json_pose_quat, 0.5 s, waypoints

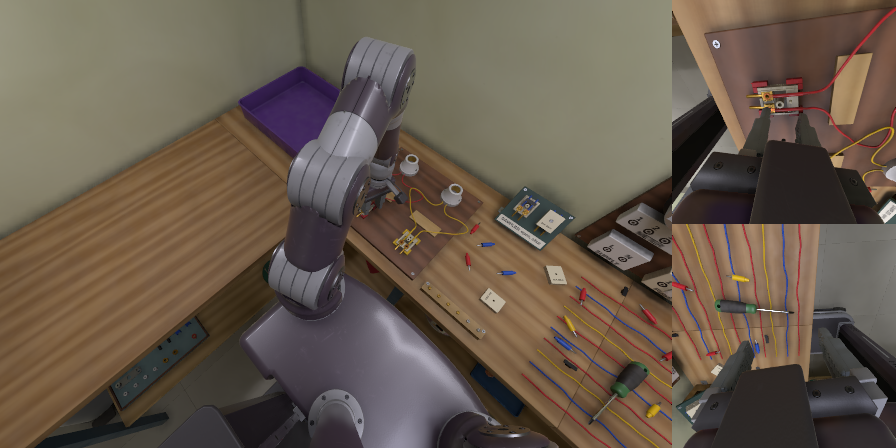R 347 -428 171, 1 0 -100, -99 -13 -1, 94. L 382 292 29, -4 -4 -100, 96 -29 -3, 38. Base. Camera -12 46 744, 34 34 -88, 71 -70 0
{"right": {"position": [0.347, -0.428, 0.171], "rotation": [0.002, -0.751, 0.660, -0.005], "gripper": 0.094}, "left": {"position": [0.382, 0.292, 0.029], "rotation": [0.001, 0.801, 0.597, -0.029], "gripper": 0.038}, "base": [0.000, 0.000, 0.000]}

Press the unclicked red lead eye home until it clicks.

{"right": {"position": [0.347, -0.428, 0.172], "rotation": [0.001, -0.752, 0.659, -0.004]}, "left": {"position": [0.382, 0.296, 0.028]}, "base": [0.000, 0.001, 0.000]}
